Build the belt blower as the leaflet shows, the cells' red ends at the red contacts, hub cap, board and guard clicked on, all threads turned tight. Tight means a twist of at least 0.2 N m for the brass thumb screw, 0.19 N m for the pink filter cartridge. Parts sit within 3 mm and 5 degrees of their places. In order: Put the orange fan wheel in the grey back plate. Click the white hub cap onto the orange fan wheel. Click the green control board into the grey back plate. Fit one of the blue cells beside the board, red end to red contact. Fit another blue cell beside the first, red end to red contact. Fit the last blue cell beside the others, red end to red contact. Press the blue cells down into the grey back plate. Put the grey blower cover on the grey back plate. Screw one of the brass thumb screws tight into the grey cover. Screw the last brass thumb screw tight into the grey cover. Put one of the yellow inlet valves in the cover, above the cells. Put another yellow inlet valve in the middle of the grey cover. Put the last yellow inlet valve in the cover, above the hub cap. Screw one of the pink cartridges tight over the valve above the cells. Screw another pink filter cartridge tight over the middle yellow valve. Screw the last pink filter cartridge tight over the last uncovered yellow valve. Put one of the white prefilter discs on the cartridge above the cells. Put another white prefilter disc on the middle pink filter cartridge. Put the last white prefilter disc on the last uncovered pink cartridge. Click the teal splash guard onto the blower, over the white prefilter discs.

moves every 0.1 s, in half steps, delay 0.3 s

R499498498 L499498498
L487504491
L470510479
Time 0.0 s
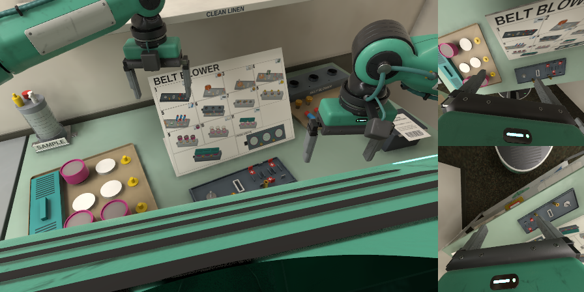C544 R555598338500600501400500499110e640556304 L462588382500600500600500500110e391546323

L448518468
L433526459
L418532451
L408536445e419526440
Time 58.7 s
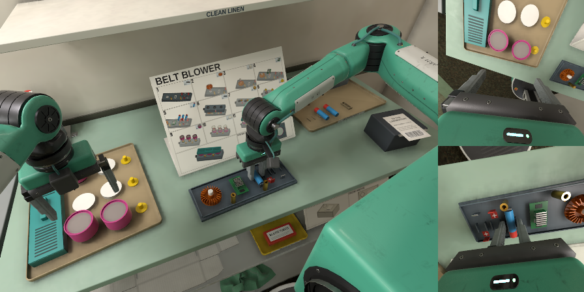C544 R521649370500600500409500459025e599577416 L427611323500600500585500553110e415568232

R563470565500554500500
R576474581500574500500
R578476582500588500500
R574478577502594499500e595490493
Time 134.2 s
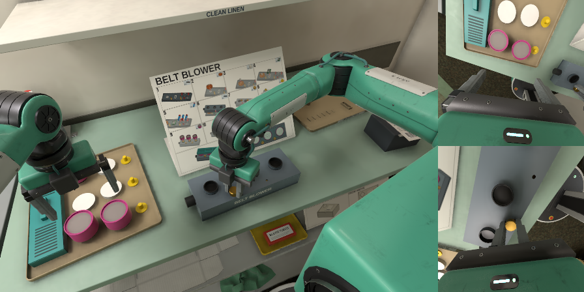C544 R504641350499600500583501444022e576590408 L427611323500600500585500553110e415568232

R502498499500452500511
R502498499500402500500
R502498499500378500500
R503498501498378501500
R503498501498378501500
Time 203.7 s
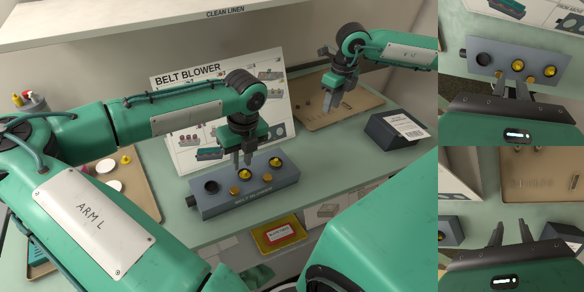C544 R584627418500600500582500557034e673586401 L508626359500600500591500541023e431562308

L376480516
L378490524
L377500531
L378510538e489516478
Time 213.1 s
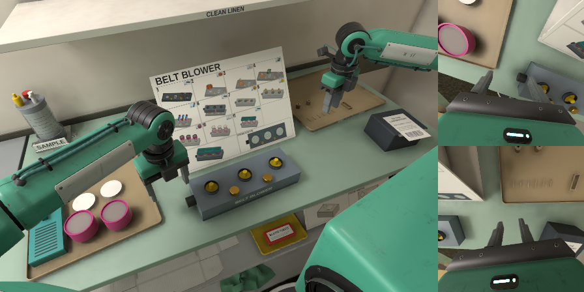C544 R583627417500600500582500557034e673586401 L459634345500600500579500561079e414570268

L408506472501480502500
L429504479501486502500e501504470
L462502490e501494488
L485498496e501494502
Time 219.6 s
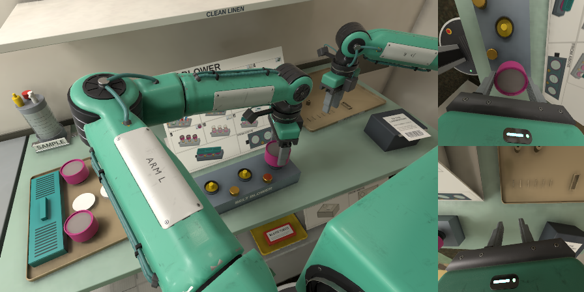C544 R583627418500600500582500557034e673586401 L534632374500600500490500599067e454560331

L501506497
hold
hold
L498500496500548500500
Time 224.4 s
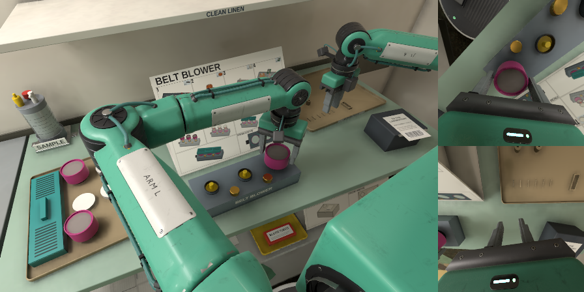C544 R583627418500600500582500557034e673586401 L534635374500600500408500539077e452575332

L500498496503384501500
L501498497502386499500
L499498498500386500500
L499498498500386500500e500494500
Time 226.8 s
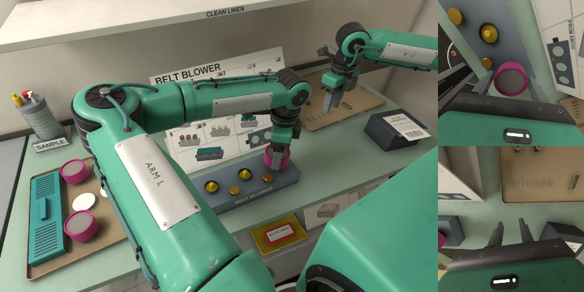C544 R583627418500600500582500557034e673586401 L534635374500600500512500599077e453565331

hold
L501498497500508500486
L501498497500546500500
L499498498500590500500
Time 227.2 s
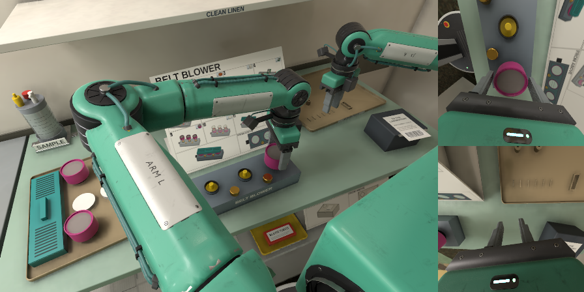C544 R583627418500600500582500557034e673586401 L534635374500600500481500598077e453564331

L499498498500612500500e496514500
L501498497500614500495
L500498496500614500500
L498498496498616501500e498512501
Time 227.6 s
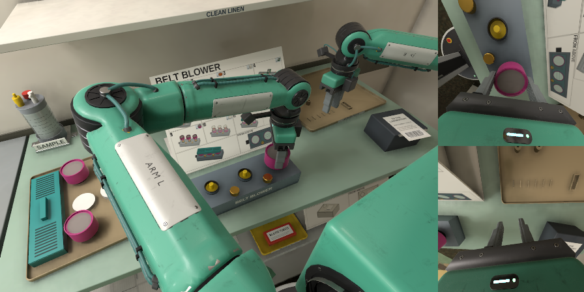C544 R583627418500600500582500557034e673586401 L534635374500600500503500600067e453565331

L499498498498616501500
L499498498498616501500e498508501
L499498498498614501500
L498498496498616501500
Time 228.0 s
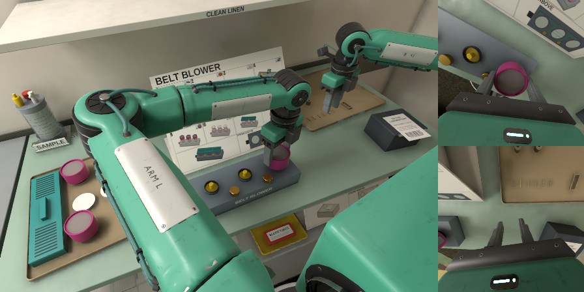C544 R583627418500600500582500557034e673586401 L534635374500600500582500557067e452568331

L498498496498614501500e501508502
L498498496500616500500
L499498498500616500500
L499498498500616500500e501508502
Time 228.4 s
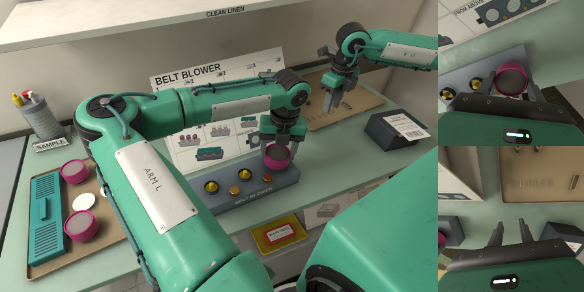C544 R583627418500600500582500557034e673586401 L534635374501600500598499478067e452570332

L499498498500614500500
L499498498500616500500
L499498498500616500500e504506503
L499498498500616500500
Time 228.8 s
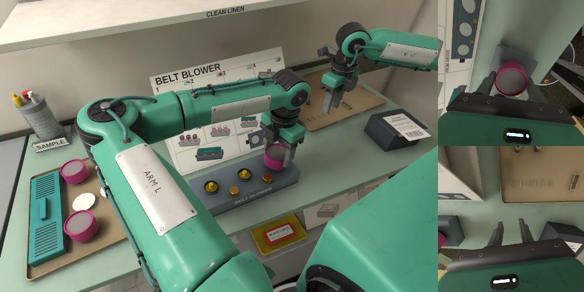C544 R583626418500600500582500557034e673586401 L534635374500600500549500413067e452572332

L498498496500614500500
L498498496500616500500e500504500
L501498497500614500500
L501498497500614500500
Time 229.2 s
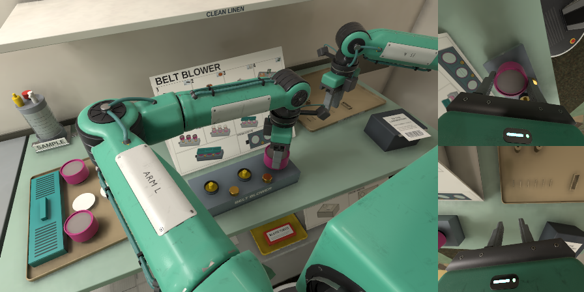C544 R583627418500600500582500557034e673586401 L534635374500600500469500405067e452573332

L501498497500614500500
L501498497500616500500e504504503
L501498497500616500500
L501498497500614500500
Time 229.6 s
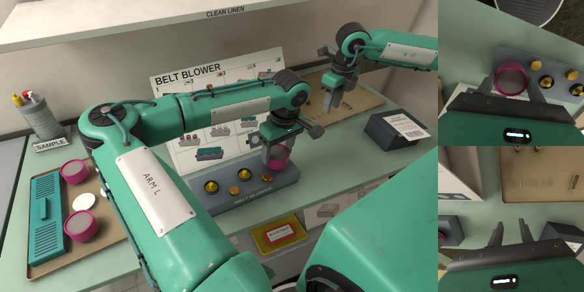C544 R583627418500600500582500557034e673586401 L534635374500600500413500450067e452574332

L499498498500614500500e500506500
L499498498500610500500
L501498497500570500500
L501498497500526500500
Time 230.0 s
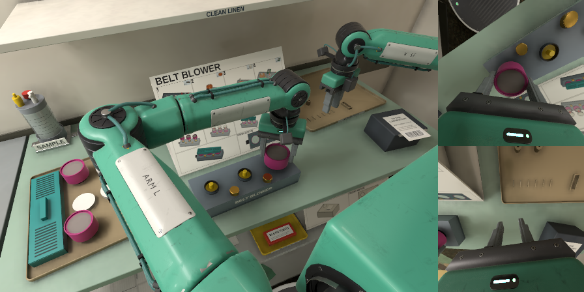C544 R583627418500600500582500557034e673586401 L534635374500600500405500530067e452576332

hold
hold
L501498497500454500510
L500498496500408500500e503490501
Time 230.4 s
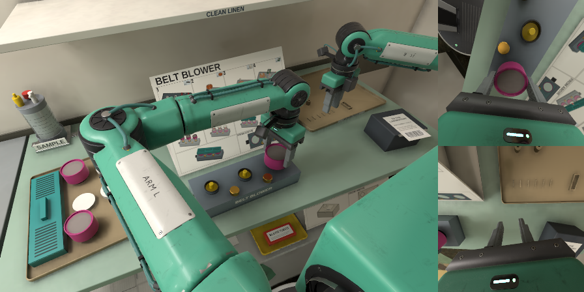C544 R583627418500600500582500557034e673586401 L534635374500600500440500580067e452576332

L498498496500386500500
L498496496500386500500
L499498498500386500500
L499498498500386500500
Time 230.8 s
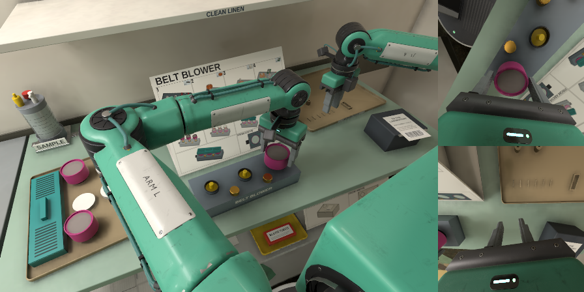C544 R583627418500600500582500557034e673586401 L534635374500600500425500566077e452575332

L499498498501386502500e504494503
L499498498501384502500
L501498497500386500500e503490501
L498500496500386500500
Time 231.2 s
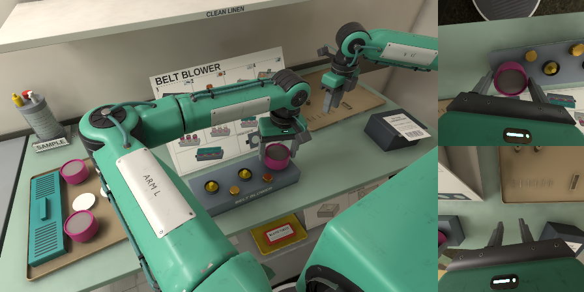C544 R583627418500600500582500557034e673586401 L534635374501600500402500479077e452575332

L499498498502386499500
L498498496502386499500
L498498496500386500500e503492501
L499498498500384500500
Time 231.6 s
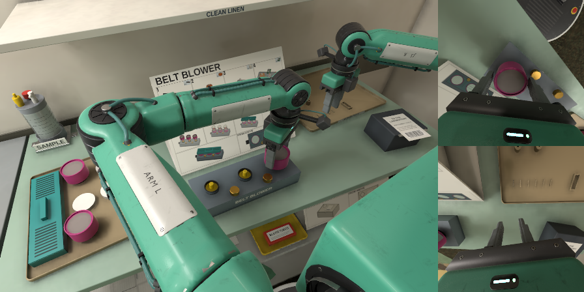C544 R584627418500600500582500557034e673586401 L534635374500600500442500419077e452573332

L501498497500386500500
L501498497500386500500
L498498496500386500500e503492501
L498498496500384500500
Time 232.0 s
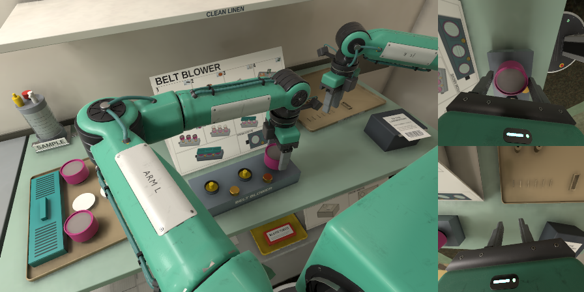C544 R583626418500600500582500557034e673586401 L534635374500600500531500405077e452572332

L501498497502384499500
L501498497502386499500e505492502
L499498498500386500500
L499498498500384500500
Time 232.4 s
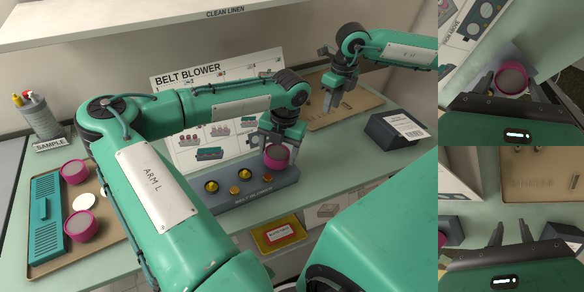C544 R583627418500600500582500557034e673586401 L534635374500600500591500459077e452570332

L499498498500386500500e503492501
L498498496500386500500
L498498496502386499500
L500500496502384499500e502488499
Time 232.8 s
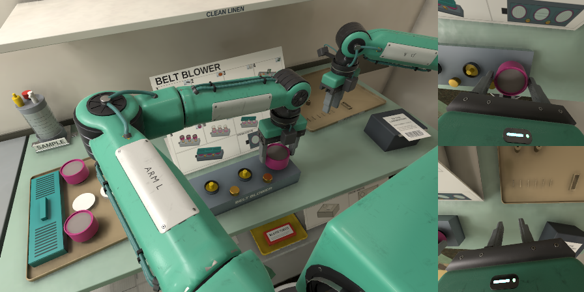C544 R584627418500600500582500557034e673586401 L534635374500600500592500540077e453569332

L499498498500384500500
L499498498500394500500
L499498498500432500500
hold
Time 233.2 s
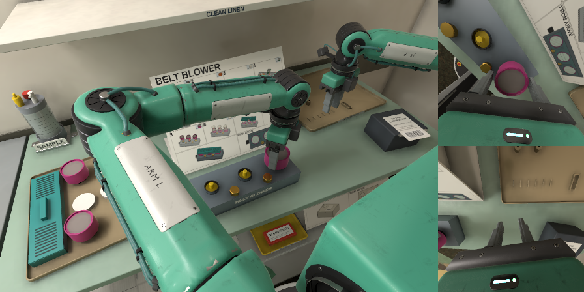C544 R583627418500600500582500557034e673586401 L534635374500600500542500591077e453566331

hold
hold
L501498497502546499486
L501498497500592500500e501508502
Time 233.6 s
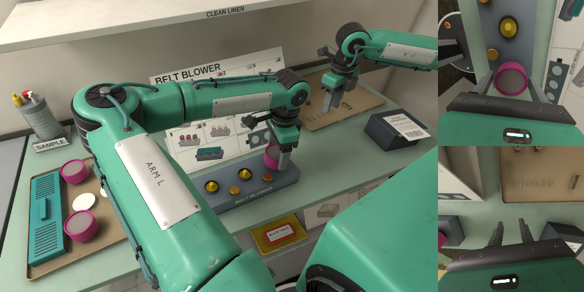C544 R583627418500600500582500557034e673586401 L534635374500600499481501598077e453565331

L498500496500612500500
L498500496500616500500
L498500496500616500500e498512501
L498500496500614500495
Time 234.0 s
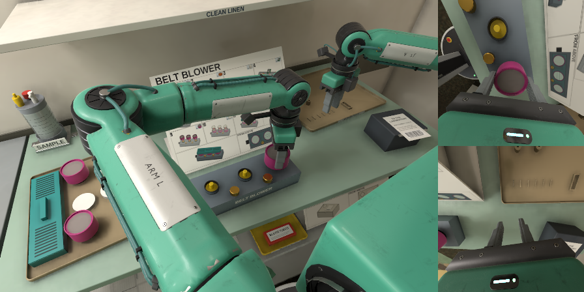C544 R584627418500600500582500557034e673586401 L534635374500600500502500600067e453566331

L498500496500616500500
L498500496500614500500e501512502
L498500496500616500500
L498500496500614500500
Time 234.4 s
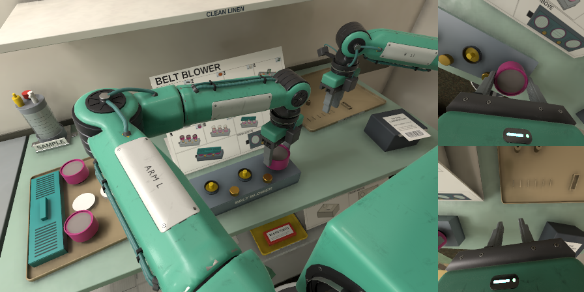C544 R584627418500600500582500557034e673586401 L534635374500600500582500557067e452568331

L498500496500614500500e501510502
L498500496500616500500
L498500496500616500500
L499500498500614500500e504504503
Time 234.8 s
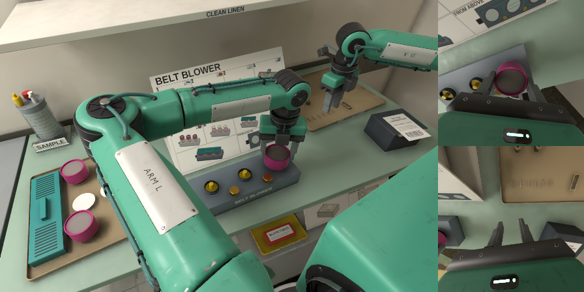C544 R584627418500600500582500557034e673586401 L534635374501600500598500478067e452570332

L499500498500614500500
L499500498500616500500
L499500498501614502500
L499500498501616502500e501508502
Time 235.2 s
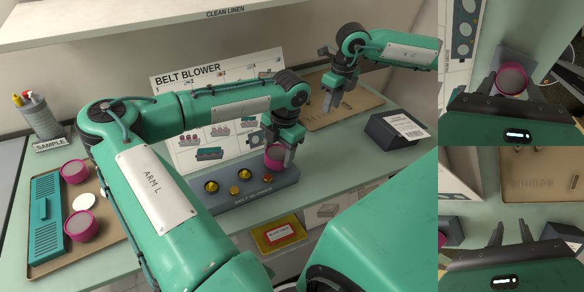C544 R583627418500600500582500557034e673586401 L534635374501600500550500413067e452572332

L497500499500614500500
L497500499500616500500
L499500498500614500500e500502500
L499500498500616500500
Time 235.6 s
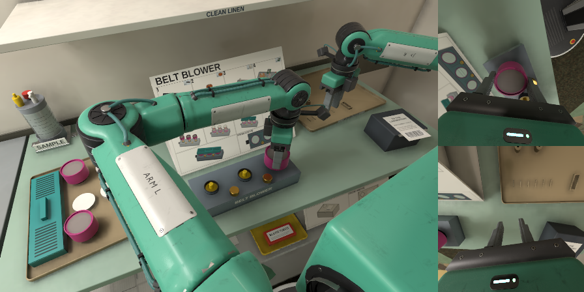C544 R583627418500600500582500557034e673586401 L534635374500600500469500405067e452573332

L499500498500616500500
L499500498500616500500
L499500498500616500500e504504503
L499500498500614500500
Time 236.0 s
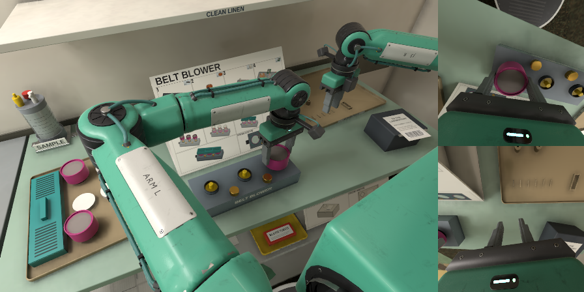C544 R584627418500600500582500557034e673587401 L534635374500600500409500459067e452574332

L499500498500614500500
L501500497500606500500e504504503
L501500497500570500500
hold
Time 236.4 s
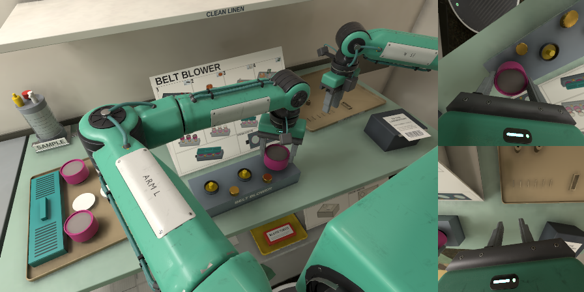C544 R583626418500600500582500557034e673586401 L534635374500600500409500540067e452575332

hold
hold
L501500497500450500510
L501500497500400500500
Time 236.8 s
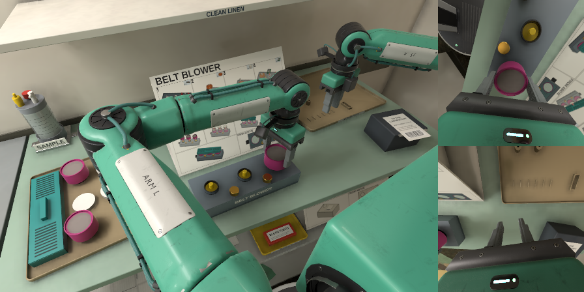C544 R583627418500600500582500557034e673586401 L534635374500600500440500580067e452576332

L499498498500378500500e503494501
L499498498501378502500
L498498496501378502500
L500498496500378500500
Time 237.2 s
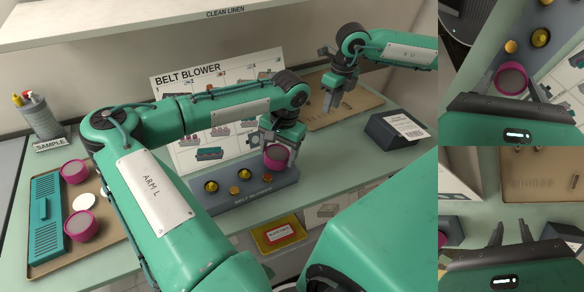C544 R584627418500600500582500557034e673586401 L534636374500600500416500555077e452576332

L498498496502378499500e503494501
L499498498502376499500
L499498498500378500500
L501500497500378500500e500496500
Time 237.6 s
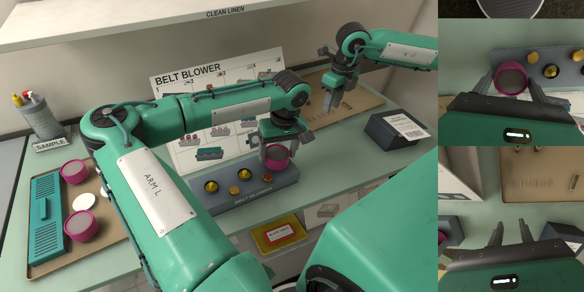C544 R584626418500600500582500557034e673586401 L534636374500600500404500470077e452575332

L501498497500378500500
L501498497500376500500
L499498498500376500500e500492500
L498498496500376500500
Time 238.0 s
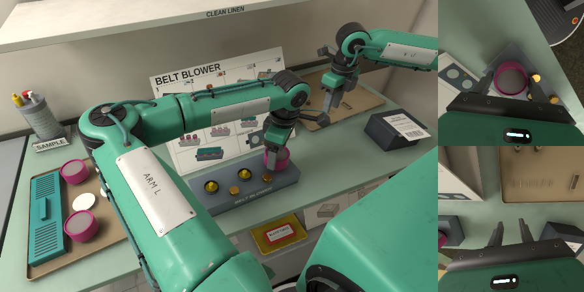C544 R583627418500600500582500557034e673586401 L534636374500600500463500407077e452574332

L498498496501376502500
L499500498500386500500
L499498498502428499500
hold
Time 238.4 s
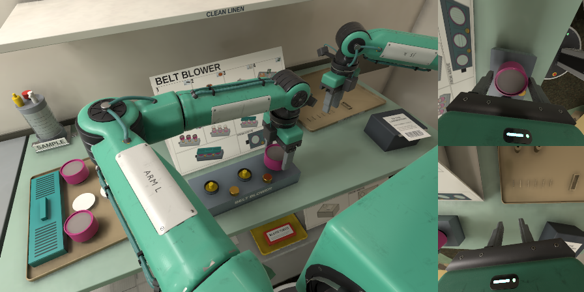C544 R583626418500600500582500557034e673586401 L534636374500600500540500408077e452572332

L500498496500496500500
L501498497
L499498498500500500485
L499498498
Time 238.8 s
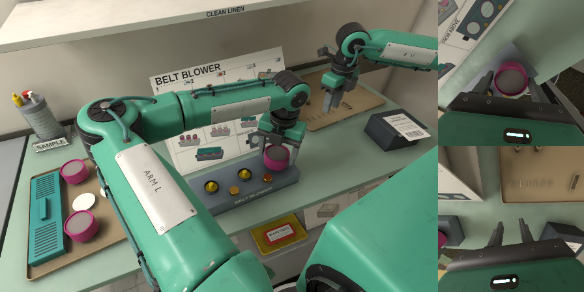C544 R583627418500600500582500557034e673586401 L534636374500600500588500452077e452572332

hold
hold
L499498498500500500494
hold
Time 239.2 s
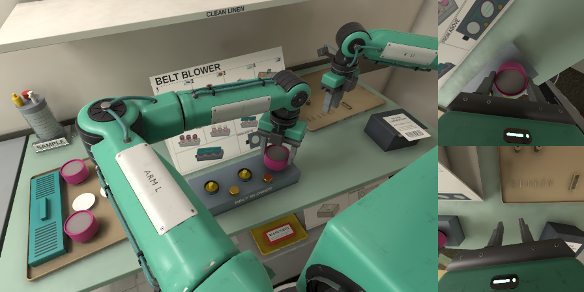C544 R584627418500600500582500557034e673586401 L534636374500600500588500452067e452572332

hold
L499500498500532500500e503494501
L499500498500564500500
L499502498500578500500
L499502498500580500500
L499502498500580500500
L499504498500576500500
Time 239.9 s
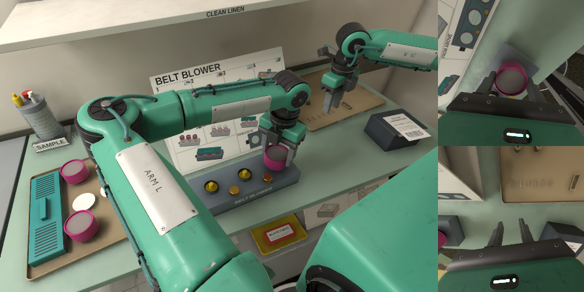C544 R584627418500600500582500557034e673586401 L534636374500600500570500429067e452571332

L499504498500552500500e500500500
L499504498500528500500
L499504498500516500500
L499504498500512500500
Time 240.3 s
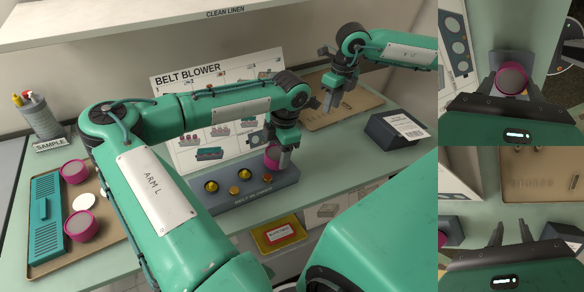C544 R583627418500600500582500557034e673586401 L534636374500600500522500403067e452573332

L499504498500512500500
L499504498500514500500
L499504498500522500500
L499504498500532500500
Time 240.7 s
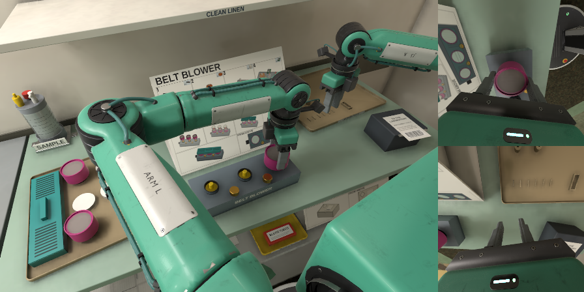C544 R583627418500600500582500557034e673586401 L534636374500600500510500401067e452572332

L499504498500538500500
L499504498500538500500
L499504498500538500500
L499504498500538500500
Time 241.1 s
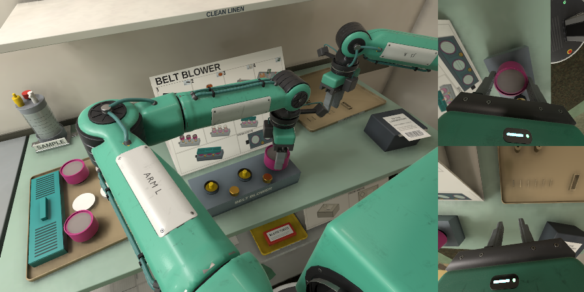C544 R583627418500600500582500557034e673586401 L534636374500600500495500400067e452573332

L499504498500538500500
L499504498500538500500
L499498498500498500500
hold
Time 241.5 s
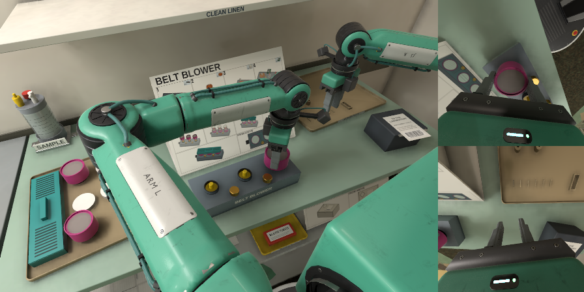C544 R583627418500600500582500557034e673586401 L534636374500600500464500407067e452574332

hold
hold
hold
L501502497
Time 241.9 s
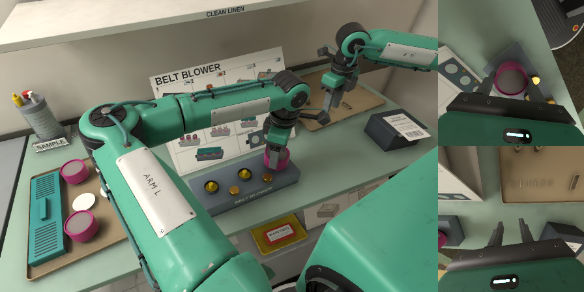C544 R583627418500600500582500557034e673586401 L534636374500600500461500408067e452574332

L501506497500500500500
L501506497500508500500
L499506498500518500500
L499506498500524500500
L499506498500522500500
L499506498500516500500
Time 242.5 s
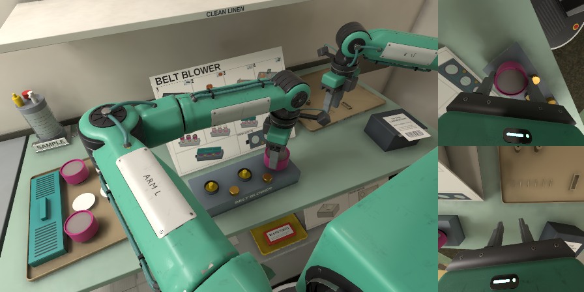C544 R583626417500600500582500557034e673586401 L534636374500600500459500409067e452575332

hold
hold
L501502497500502500510
L501500497
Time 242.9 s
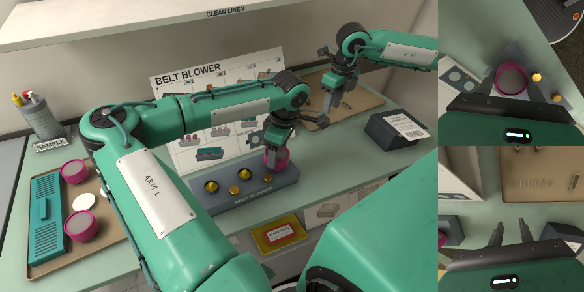C544 R584627417500600500582500557034e673586401 L534636374500600500448500414067e452575332

L501498497
L498496496
hold
hold
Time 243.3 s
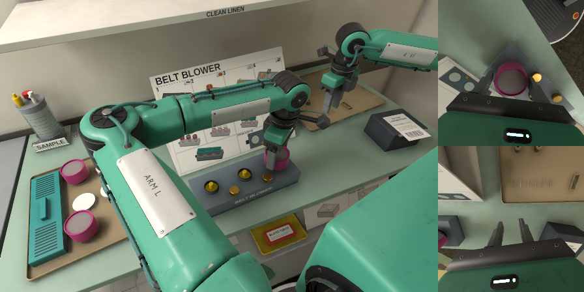C544 R583627418500600500582500557034e673587401 L534636374500600500447500415077e452575332

hold
hold
L501478497500500500509
L497456495500498500500e498474496
L479436490500490500500e488460486
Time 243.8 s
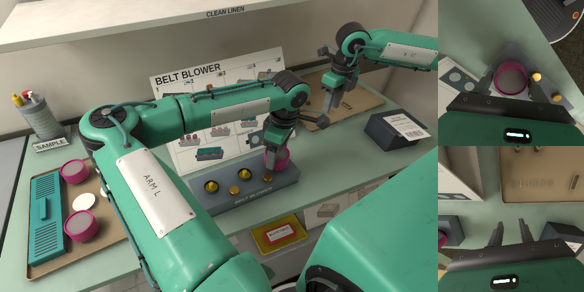C544 R583627418500600500582500557034e673586401 L534636374500600500447500415077e452575332

L458428483500478500500
L423436471500464500500
L394450461500450500500
L375466455500440500500e412486403
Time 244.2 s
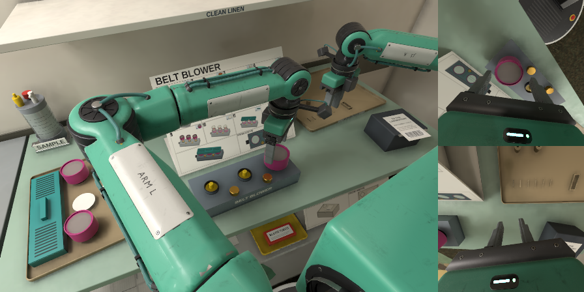C544 R584627418500600500582500557034e673586401 L531626373500600500451500413086e451570330

L370480453500432500500e417488394
L370490453500426500500e425494390
L372496454500422500500e433502386
L372500454500420500500e441510384
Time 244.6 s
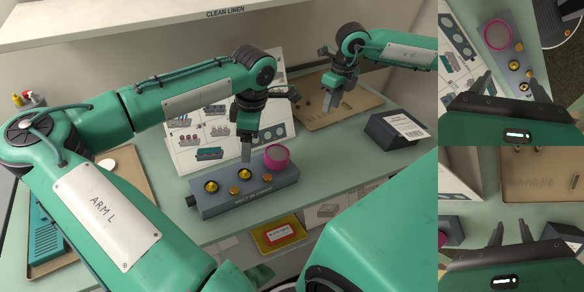C544 R583626418500600500582500557034e673586402 L509617365500600501487501401086e436565315

L372504454498416501500e451510386
L372508454498414501500e460512388
L372510454500414500500e470514390
L372514454500416500500
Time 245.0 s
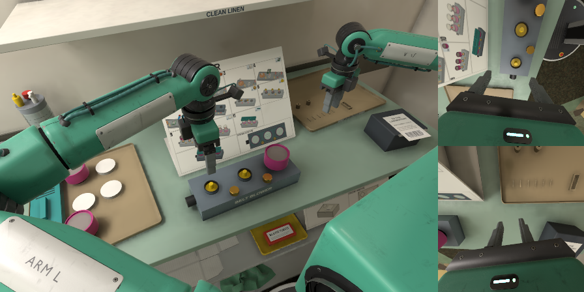C544 R583626418500600500582500557034e673586401 L482616356500600501543501410086e421564290

L372516454500416500500
L373520455498418501500
L376524456498422501500e494516416
L376528456501428502500
